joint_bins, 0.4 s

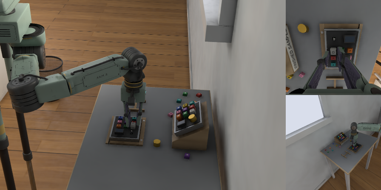R joints 85 96 -80 112 99 -97 -55, 622 -212 853, 0 1 -100, -99 11 0, 23. Torso joints 591. Base. Camera 603 -1417 1694, 4 85 -52, 100 -3 2

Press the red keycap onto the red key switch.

127 130 131 126 131 126 128 49 128 128 128 128
